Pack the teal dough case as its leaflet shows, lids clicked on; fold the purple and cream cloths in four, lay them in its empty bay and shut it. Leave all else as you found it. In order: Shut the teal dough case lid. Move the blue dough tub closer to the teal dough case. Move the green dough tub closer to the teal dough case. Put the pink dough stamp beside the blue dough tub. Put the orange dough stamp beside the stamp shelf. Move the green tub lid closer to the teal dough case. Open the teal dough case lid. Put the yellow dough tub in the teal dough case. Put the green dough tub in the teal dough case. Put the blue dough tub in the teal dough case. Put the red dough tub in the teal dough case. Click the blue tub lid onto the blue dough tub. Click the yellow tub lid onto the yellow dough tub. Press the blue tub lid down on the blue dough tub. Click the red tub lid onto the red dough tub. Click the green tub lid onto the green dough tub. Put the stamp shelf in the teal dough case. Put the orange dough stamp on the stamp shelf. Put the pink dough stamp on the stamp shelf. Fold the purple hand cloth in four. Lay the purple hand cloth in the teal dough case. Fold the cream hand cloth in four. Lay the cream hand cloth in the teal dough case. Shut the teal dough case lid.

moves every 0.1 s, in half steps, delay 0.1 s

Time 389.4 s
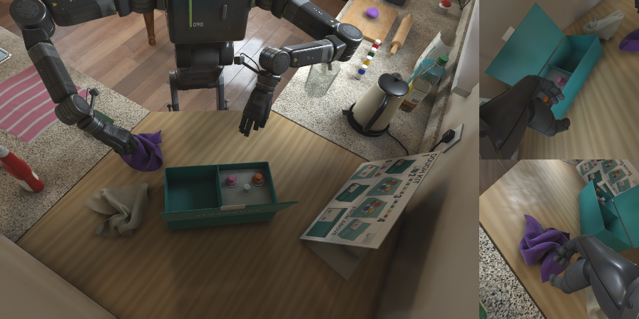C557 R432735403500600500599500488024t515527625i524566625m506566625r490540566l479539560e371659465 L535700410500600500536500593037t514479625i524428625m506428625r490460566l478461559e613659473

R510524503502500502500
R508522503
R504516502
R502510504
hold
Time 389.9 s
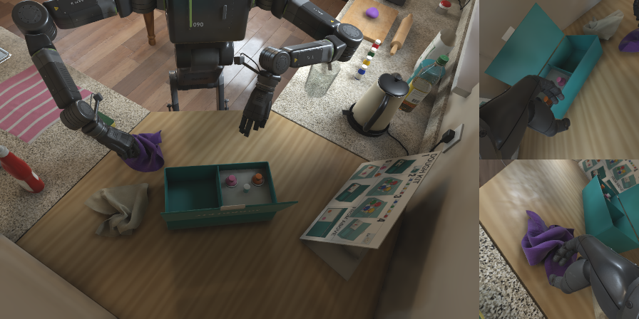C557 R433740403499600501599501488024t515527625i524566625m506566625r490540566l479539560e372661462 L535700410500600500536500593037t514479625i524428625m506428625r490460566l478461559e613659473

R502500502
hold
hold
R502496502
hold
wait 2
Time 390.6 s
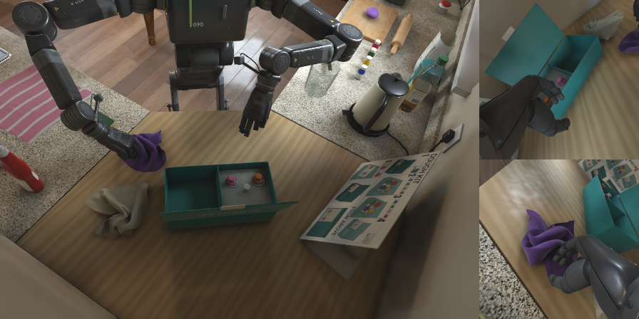C557 R433741403499600501599501488024t515527625i524566625m506566625r490540566l479539560e372661462 L535700410500600500536500593037t514479625i524428625m506428625r490460566l478461559e613659473

hold
R502502502
R502508502
hold
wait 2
Rt500503499
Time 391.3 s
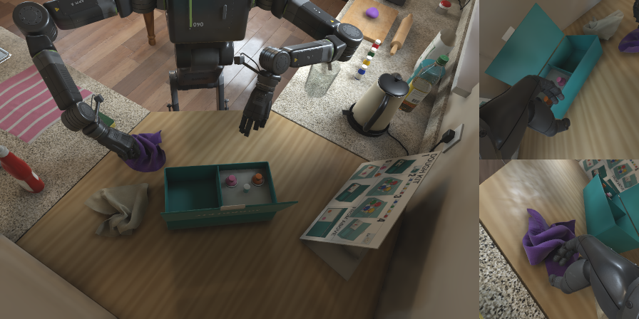C557 R433742403499600500599501488024t515527625i524566625m506566625r490540566l479539560e372661462 L535700410500600500536500593037t514479625i524428625m506428625r490460566l478461559e613659473

Rt500510498i500497500m500496499r500500499l500500499
Rt501518495i499493498m500492497r500500497l501500497
Rt502520493i499491497m500490496
Rt502515495i499492498r500500497l501501497
Rm500496499r500500497
Ri500496500m500497500r500500497l500500498
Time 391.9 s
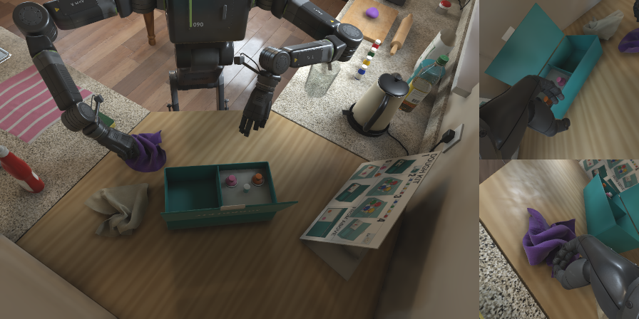C557 R433742403499600501599501488000t517548618i523558623m506556622r490540563l479540557e372661462 L535700410500600500536500593037t514479625i524428625m506428625r490460566l478461559e613659473

Rt500504499i500495499m500497500r500500497l500500498
Rt500505498i499495498m499496499r500500497l500500498
Rt498488505i501503502m500504503r500500506l500499505
Rt498489505i501500502m500502503
hold
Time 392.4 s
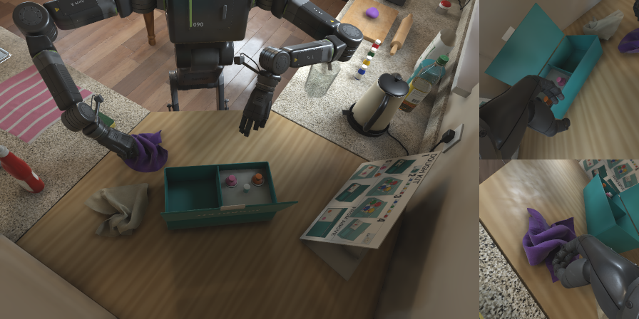C557 R433742403499600501599501488000t516547620i523557624m506555623r491540561l479540555e372661462 L535700410500600500536500593037t514479625i524428625m506428625r490460566l478461559e613659473

Rt500503500i499500500m500498500r500501501
Rt502513496i499496498m500494497r500500497l500501498
Rt502520493i498492497m500491496l501500497
Rt502516493i499493497r500500497l501500497
Rm499494497r500500497l501501498
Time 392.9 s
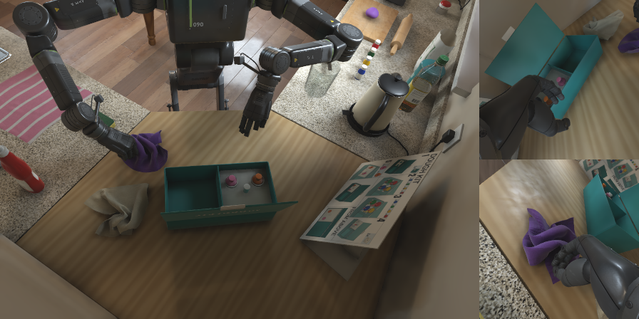C557 R433742403499600501599501488000t516546622i523555624m506553623r491540564l479539558e372661462 L535700410500600500536500593037t514479625i524428625m506428625r490460566l478461559e613659473

Rt499494503i501501501m500501502r499500503l500500503
Rt499496503i501499501m500498502
Rt499498502
Rt499503501i500497501m500496501
Ri500496500m500495500
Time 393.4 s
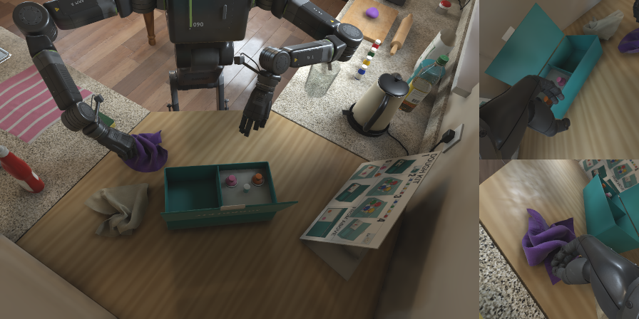C557 R434742403499600500599501488000t516543624i524554625m506552626r490540566l479539559e372661462 L535700410500600500536500593037t514479625i524428625m506428625r490460566l478461559e613659473

Ri500495500
R500502504500500500500t499505499i499494499m500498499
Rt500514496i498494498m499494497r500500499l500500499
Rt501522492i497491496m499490495r500500497l500500497
Rt502526489i497490495m499488493l501500497
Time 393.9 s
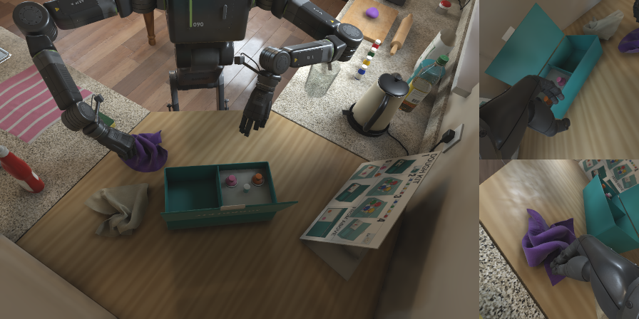C557 R434742403500600500599500488000t515544625i524550626m506549626r490540565l479539559e372661462 L535700410500600500536500593037t514479625i524428625m506428625r490460566l478461559e613659473

Rt502526489i497490495r500500497
Rm499490494r500500497l501501498
Rl501500498
Rr500500497l500500498
Rr500501497l500500498
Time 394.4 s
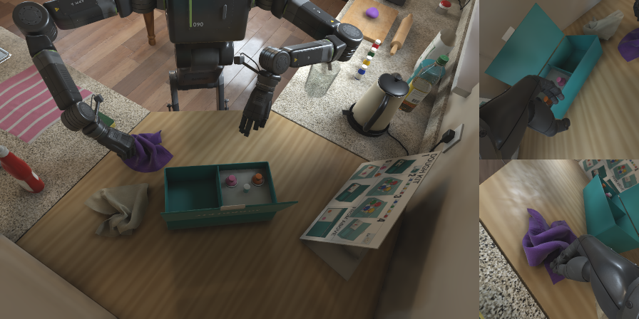C557 R433742403500600500599501488000t515547625i524549625m505545624r490540561l479540555e372661462 L535700410500600500536500593037t514479625i524428625m506428625r490460566l478461559e613659473

R502498502l500500498
R502494502r500501498l500501498
R502488502r500501498
R502484502l500501499
R502482502t502523490r500501499l500501499
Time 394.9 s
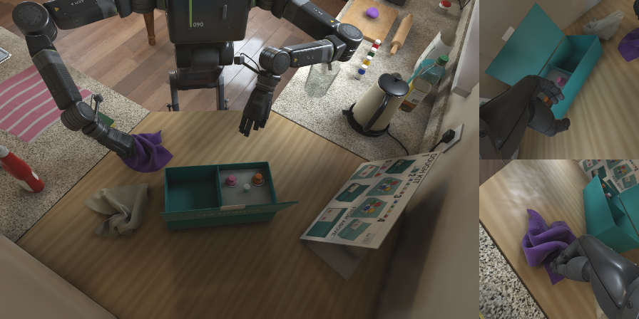C557 R433741403499600501599501488000t515547625i524550625m505545624r490541557l478540552e372661462 L535700410500600500536500593037t514479625i524428625m506428625r490460566l478461559e613659473

R502482502r500501499l500501499
R502484502r500501499
R502488502t499499500i499501500m501505501r500501500
Rt500497500r500499504l501499503
Rr500498506l501498505
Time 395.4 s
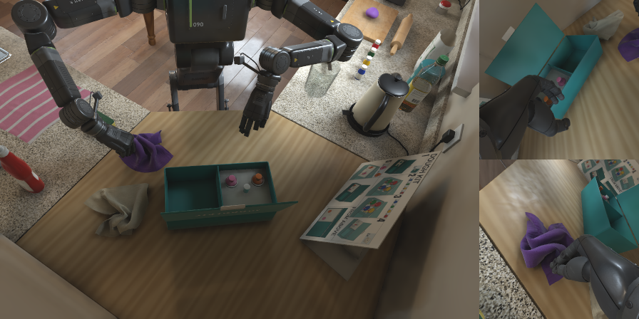C557 R433738403500600500599501488000t516545625i524550626m506547624r490542556l478542551e372660463 L535700410500600500536500593037t514479625i524428625m506428625r490460566l478461559e613659473

Rt499499499r500498507l501498506
Rt499501499
Rt499501499
Rm500503502l500500501
R502498504i501500500
Rt499501499
Rm499504501
Ri500501500
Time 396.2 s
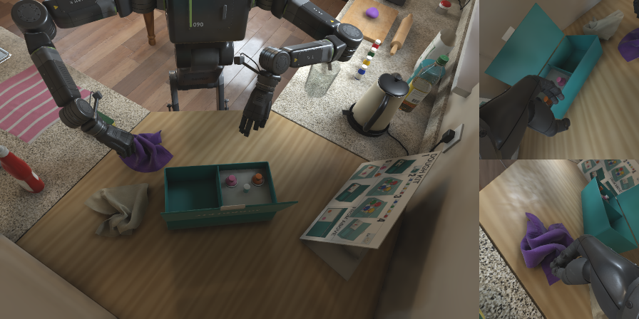C557 R433738403500600500599501488000t516543624i524550626m506547624r490540564l479539558e372660463 L535700410500600500536500593037t514479625i524428625m506428625r490460566l478461559e613659473

hold
Rt500502499i500501500r500501499l500500499
Rt500503499i501503501m500500501r500500498l500500498
R500496502t501502498i501505501m500500501r500500499 L492500503500504500500
R498494502t501500499i501503500m500502500r500500501l501500501 L474506501500512500500
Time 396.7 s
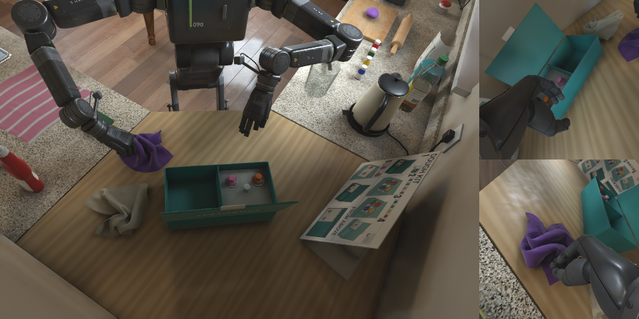C557 R433738403500600500599501488000t514542624i524550626m505550625r490540563l478539557e371660463 L535700410500600500536500593037t514479625i524428625m506428625r490460566l478461559e613659473

R494490501t500493500i502510501m500508500r500500502 L448514498500522500500i500499500m500499500
R490488501i502511502m501506501r500500502l500500502 L426520495498530500500i500500501m500499500
R486486500t500493501i501510501m501507501r500500502l500500502 L410524493498536500500t501501500i500499500m500499500
R486488500t500497501i500505499m501502500 L404524492498538502500t501500500i500501500m500501500
R488486501t500495501i500507499m500505500 L404526492500538502500t500502500i500499500m500499500e439516454
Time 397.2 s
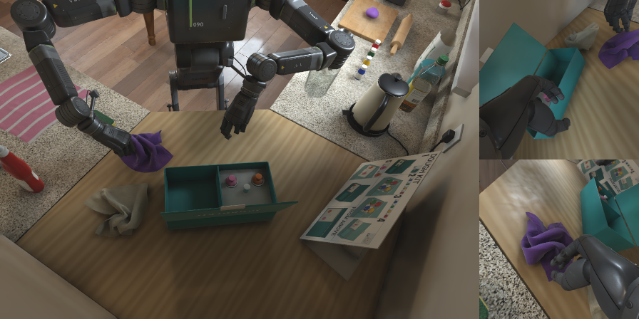C557 R431736403500600500599500488007t514535624i525556627m505558626r490540566l479539559e371660464 L520704409500600499555500584038t515479625i524427626m506427625r490460566l478461559e605662466

R488486501t501498500i500507499m500501499 L404526494500538502500t500500499i500500499m500501500e437510456
R488486501t501497500i500505499m500504500 L408524493500536500500t500502500i500498500m500498500e431512457
R488488503t500499500i499501499m500501500 L406524493498538502500t500500499i500499500m500499500e424516459
R488486501t500495500i499503499m501505500 L406526493498538502500t500502500i500498500m500498500
R488486501t500498500i499501500m501502500 L406526493498538502500t500501500
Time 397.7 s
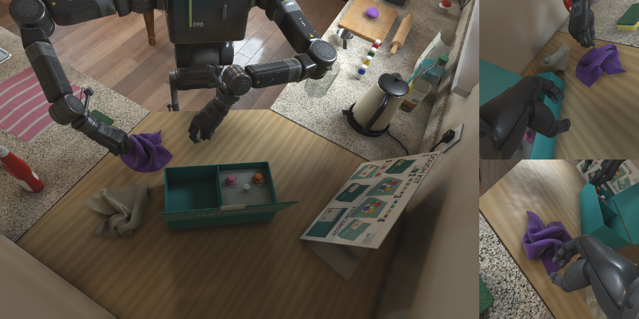C557 R428734403500600500599501488016t515531624i524562625m506562625r490540566l479539560e370659466 L497710406499600500578501563040t515480624i524426625m506426625r490460566l478461559e590665456

R488486501t500495500i500505500m501506500 L406528493500538500500t500502500i500498500m500498500
R488486501t500499500i500502500m500501500 L408528493500538502500
R486486500498500500500t500494500i500506500m500505500 L420534494500530502500t500501500
R486486500t500499500i500501500m500501500 L438540495498518502500
R488488503t500495500i500505500m500505500 L452546494498508500500
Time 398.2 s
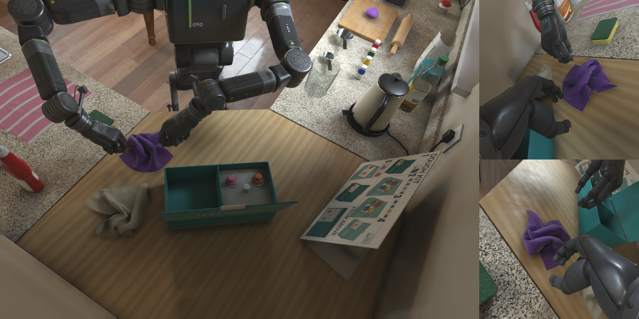C557 R424731402500600500599500488028t515525624i524569625m507568625r490540566l479539560e369659467 L476718404499600500592501539044t515483624i524424625m506424625r490460566l478461559e570670449

R490486501t500499500i500501500m500502500 L464548496
R488486501t500494500i500505500m500506500 L470550494
R488486501t500499500i500501500m500502500 L472552495
R488488501t500494500i500505500m500505500 L474546495e462520501
R492490501 L480536498e469512502
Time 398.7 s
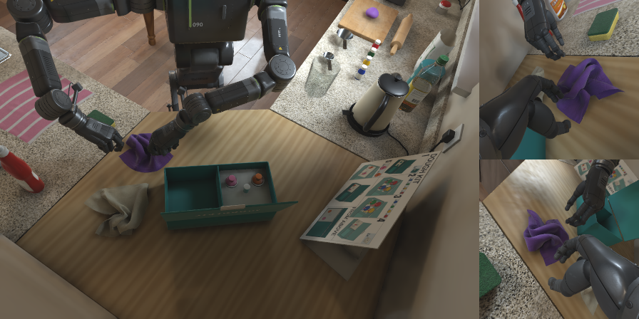C557 R421729402500600500599500488037t515521624i524573625m507573625r490540566l479539560e368658469 L467730402499600500593501536044t515483624i524424625m506424625r490460566l478461559e559677449

L488520499
R500494502 L496510502
hold
hold
hold
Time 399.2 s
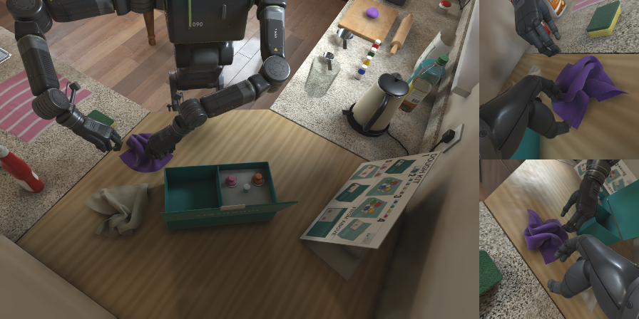C557 R420728402500600500599500488044t515517624i524576625m507577625r490540566l479539560e368657470 L465735402499600499593501537044t515483624i524424625m506424625r490460566l478461559e555679450

L502500500500496500500
L502504498500490502500t500499500
L504508497500480502500i500501500m500501500
R502498502 L506512497500474502500i500501500
L506514497500474500500t500495500i500502500m500502500r500500499
L506516497498476500500t500500501i499500500m500501500r500499500
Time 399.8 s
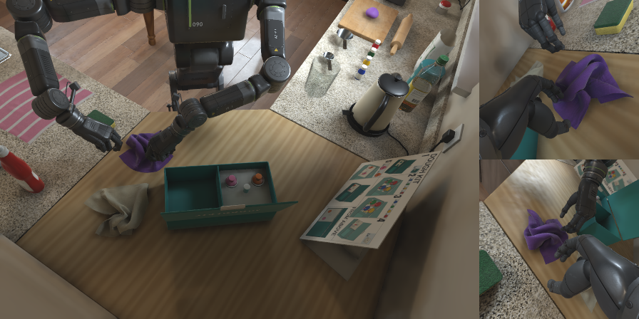C557 R420728402500600500599500488044t515517624i524576625m507577625r490540566l479539560e368657470 L465736401498600499589502546043t515482624i524424625m506424625r490460566l478461559e556680450

L504514498498484500500t500501500i500501500r500500501
L502512500t500502500r500500501
L502508500
L502506502
hold
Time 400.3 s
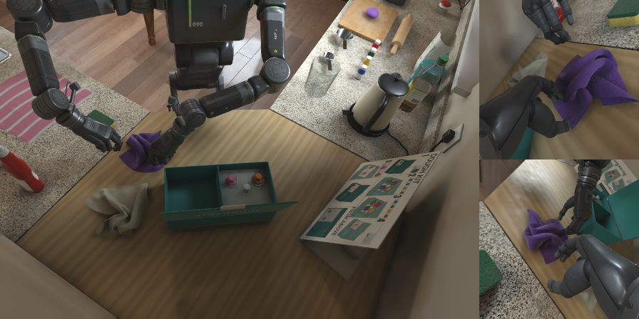C557 R420728402500600500599500488044t515517624i524576625m507577625r490540566l479539560e368658469 L465740400498600498583502556041t515482624i524426625m506425625r490460566l478461559e556681450

hold
hold
L502502502
L502506502
L502510502
L502508502
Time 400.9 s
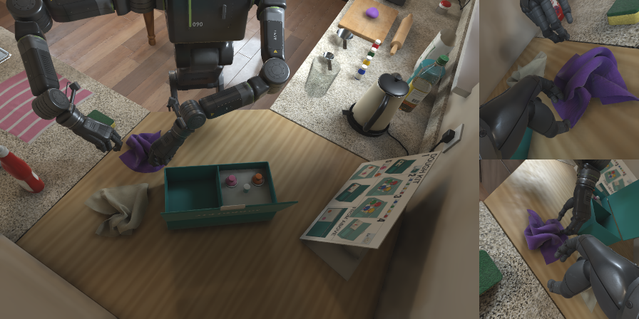C557 R420728402500600500599500488044t515517624i524576625m507577625r490540566l479539560e368658469 L466741400498600498583502556041t515482624i524426625m506425625r490460566l478461559e556682451

L502508504i500499500
Lt501499500
Lt501499500
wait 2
Lt501496500i500502500m500502500
Lt502485498i499507499m500507498r500500498l500499499
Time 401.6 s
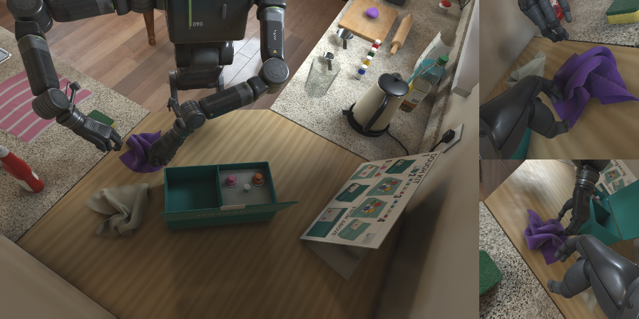C557 R420728402500600500599500488044t515517624i524576625m507577625r490540566l479539560e368658469 L465742400499600498583502556042t514482624i524425625m506425625r490460566l478461559e555682451

Lt503474494i499512498m500512497r500500497l501500497
Lt503472492i499514497m500513496r500500497l501499497
L504504500t502480493i499512497m500511497r500500497
Lt501490497i499509498m500508498r500500497l501499498
Lt500496499m500505499r500500497l500500498
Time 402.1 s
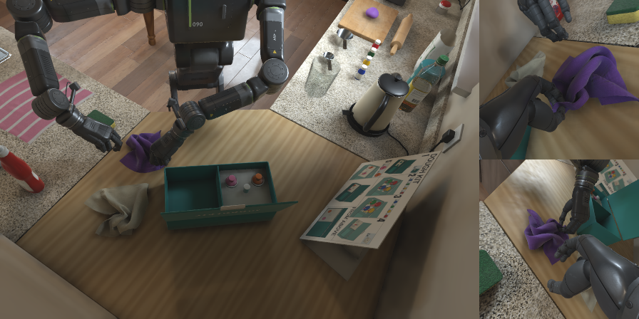C557 R420728401500600500599500488044t515517624i524576625m507577625r490540566l479539560e368658469 L465742400498600498583503556001t517455618i523438623m506439622r490460563l479460556e555683451

Lt500496499i500506499r500500497l500500498
Lt500498500i500505500m499504500r500500497l500500498
Lt499501502i500503501m499502501l500499498
Lt499504503i500502501m500501501r500499498l500499498
Lt499504502r500499498
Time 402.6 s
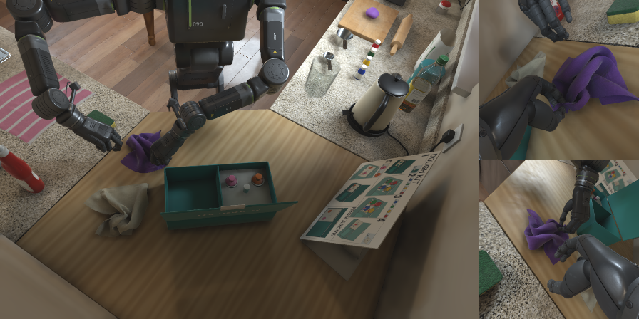C557 R420728402500600500599500488044t515517624i524576625m507577625r490540566l479539560e368658469 L465742400498600498583503556001t517457620i523441624m506441623r490460559l479460553e555683451

Lt499504502r500499499l500499499
Lt499504502m500500501r499498500l500500501
Li500499500r499499502
Lt500503501r500500503l501501503
Lm500499501r500500502l501501502
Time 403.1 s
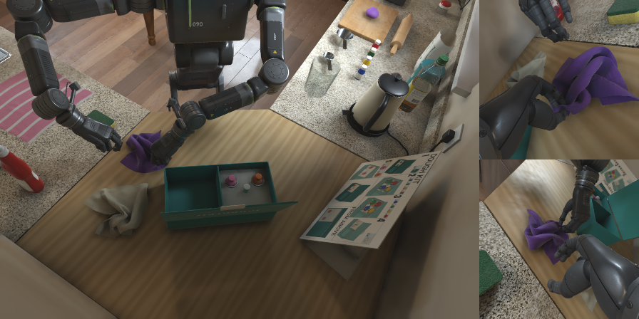C557 R420728402500600500599500488044t515517624i524576625m507577625r490540566l479539560e368658469 L465742400498600498583503556005t515461623i523441624m506442624r490458558l478459553e555683451

L503504504500500500500t500504501i501499501m500498501r500500502l501502503
L503502504r500501506l500501506
Lt501494499i500502500m500503499r500501505l500501504
L504502502500500500500t502483493i499507497m500509496r500501500l500499500
Lt503475489i498511495m499512494r500500497
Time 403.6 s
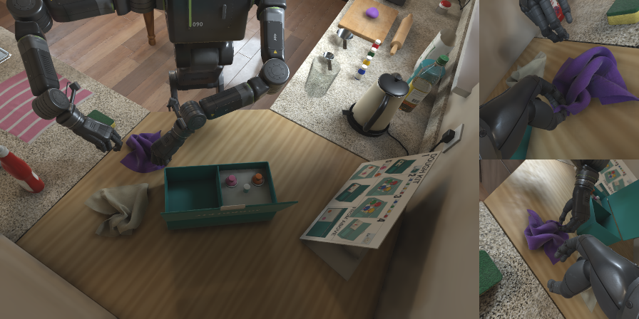C557 R420728402500600500599500488044t515517624i524576625m507577625r490540566l479539560e368658469 L465742400497600498583503556003t516460623i523442625m506443624r490459565l478461559e556683451

L504500502m499511495l501499497
L504500502498500500500r500500497l501499498
Ll501499498
Lr500500497l500500498
Ll500500498
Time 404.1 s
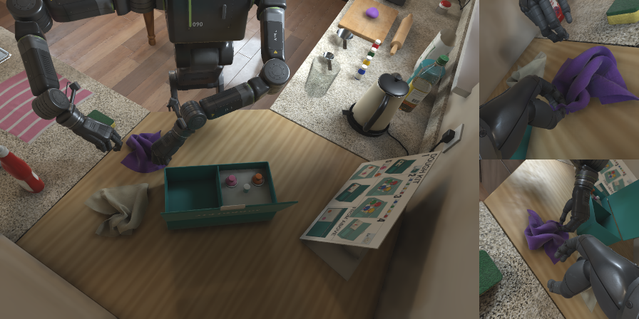C557 R420728402500600500599500488044t515517624i524576625m507577625r490540566l479539560e368658469 L465742400497600497583504556000t516458622i523442624m506444624r490459560l479459554e556683451

Lr500499497l500500498
Ll500499498
Ll500499498
L504496502r500499499
L506492503
L506486503r499499499
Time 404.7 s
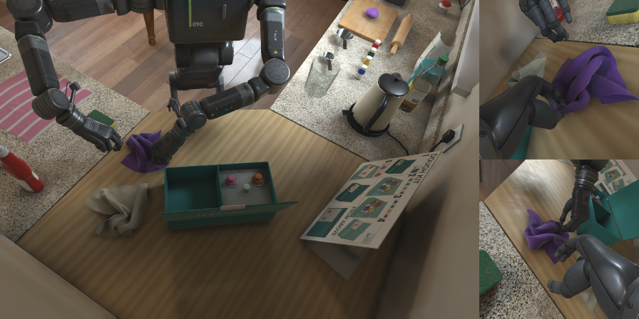C557 R420728402500600500599500488044t515517624i524576625m507577625r490540566l479539560e368658469 L466742400497600497583504556000t516457622i523442624m506444624r490458557l478458551e556683451

L508480503
L512478503500506500500
L518478502500512500500
L526480501502520500500r500499500
L532484502502524498500e517486496
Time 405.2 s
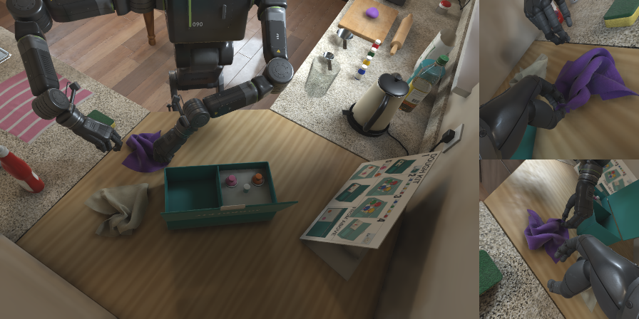C557 R420728402500600500599500488044t515517624i524576625m507577625r490540566l479539560e368658469 L468738400497600498585504552000t516457622i523442624m506444624r489458556l478458551e559681451

L536486500502528498500e520486498
L536486502500530498500
L538484501502530498500
L534484502502528496500
L530488502502524496500
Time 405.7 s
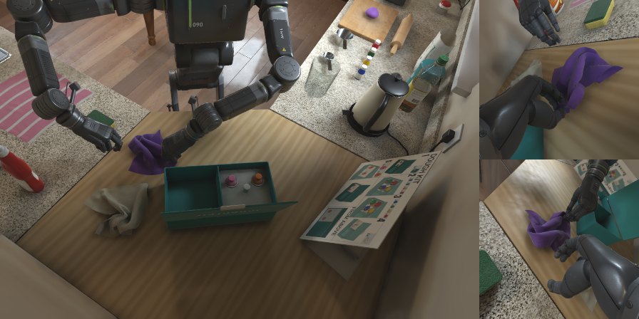C557 R420728402500600500599500488044t515517624i524576625m507577625r490540566l479539560e368658470 L476735400498600500595502531000t516457622i523442624m506444624r490457556l478458551e564679450

L522490503500518498500
L514494502
L508496503500504500500
hold
hold
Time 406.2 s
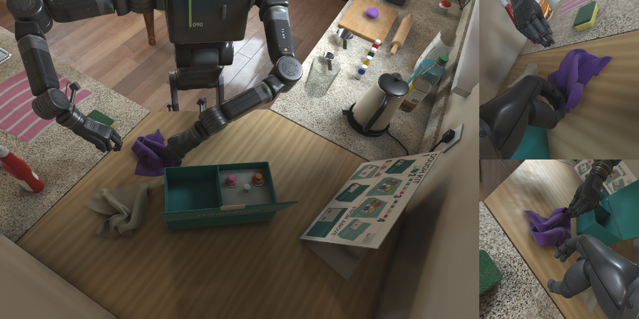C557 R420728402500600500599500488044t515517624i524576625m507577625r490540566l479539560e368658470 L480734400500600500598500521000t516457622i523442624m506444624r490457556l478458551e565679450

hold
R512498497500496500500
R526498489500492498500t500501500m500499500 L505496505
R543498479500484498500 L509492507
R553498474500480498500t501502500 L513490508
R560498471500478500500t500501500i500499500e538502438 L513490508
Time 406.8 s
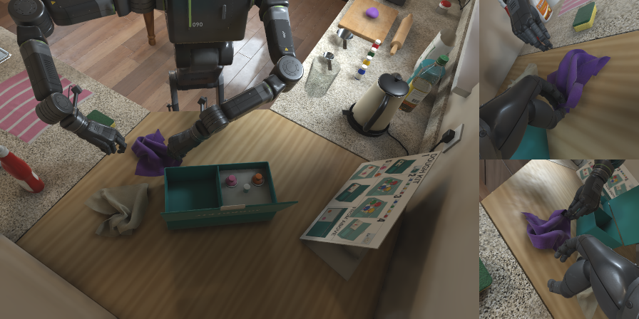C557 R425728399501600500600499495043t515518624i524576625m507576625r490540566l479539560e370658466 L481733400500600500598500521000t516457622i523442624m506444624r490457556l478458551e566679451

R562498469500478500500i501500500 L513490508
R562498469500478500500i500499500 L511490507
R560500471500480498500 L511490509
R555504478500484498500 L511490509
R552508484498488498500 L513488508
